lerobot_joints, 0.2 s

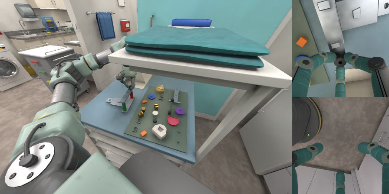R joints 86 102 -78 138 -122 117 -91, 233 -440 57, 0 0 -100, -3 -100 0, 70, tips 0 -43 147, 38 22 147, -37 21 147. L joints 94 65 -78 97 -141 133 109, 481 435 117, 7 8 -99, -60 80 2, 18, tips 0 16 146, 14 -9 146, -16 -9 146. Torso joints 302. Base. Head 34 40. Camera 93 48 477, 63 43 -65, 56 -83 0
{"right_j1.pos": 86.5, "right_j2.pos": 102.4, "right_j3.pos": -78.1, "right_j4.pos": 138.4, "right_j5.pos": -122.5, "right_j6.pos": 116.9, "right_j7.pos": -90.8, "right_grip.pos": 50, "right_thumb_x.pos": 0.0, "right_thumb_y.pos": -42.9, "right_thumb_z.pos": 146.6, "right_index_x.pos": 37.8, "right_index_y.pos": 22.1, "right_index_z.pos": 146.9, "right_middle_x.pos": -37.3, "right_middle_y.pos": 21.5, "right_middle_z.pos": 146.7, "left_j1.pos": 94.0, "left_j2.pos": 64.7, "left_j3.pos": -77.5, "left_j4.pos": 96.5, "left_j5.pos": -141.3, "left_j6.pos": 132.6, "left_j7.pos": 109.2, "left_grip.pos": 13, "left_thumb_x.pos": 0.0, "left_thumb_y.pos": 16.1, "left_thumb_z.pos": 146.4, "left_index_x.pos": 14.4, "left_index_y.pos": -8.5, "left_index_z.pos": 145.8, "left_middle_x.pos": -15.7, "left_middle_y.pos": -8.9, "left_middle_z.pos": 146.1, "t1.pos": 302.1, "forward.pos": 0.0, "left.pos": 0.0, "turn_left.pos": 0.0, "pan.pos": 34.3, "tilt.pos": 40.1}

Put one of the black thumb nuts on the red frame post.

{"right_j1.pos": 86.5, "right_j2.pos": 102.4, "right_j3.pos": -78.1, "right_j4.pos": 138.4, "right_j5.pos": -122.5, "right_j6.pos": 116.9, "right_j7.pos": -90.8, "right_grip.pos": 50, "right_thumb_x.pos": 0.0, "right_thumb_y.pos": -43.0, "right_thumb_z.pos": 146.6, "right_index_x.pos": 37.3, "right_index_y.pos": 21.8, "right_index_z.pos": 146.3, "right_middle_x.pos": -37.3, "right_middle_y.pos": 21.6, "right_middle_z.pos": 146.8, "left_j1.pos": 94.2, "left_j2.pos": 65.4, "left_j3.pos": -78.1, "left_j4.pos": 96.8, "left_j5.pos": -139.3, "left_j6.pos": 130.1, "left_j7.pos": 101.1, "left_grip.pos": 2, "left_thumb_x.pos": -1.0, "left_thumb_y.pos": 5.8, "left_thumb_z.pos": 141.6, "left_index_x.pos": 3.4, "left_index_y.pos": -1.5, "left_index_z.pos": 140.0, "left_middle_x.pos": -2.3, "left_middle_y.pos": -1.6, "left_middle_z.pos": 139.2, "t1.pos": 302.0, "forward.pos": 0.2, "left.pos": 0.1, "turn_left.pos": 0.0, "pan.pos": 34.3, "tilt.pos": 40.1}
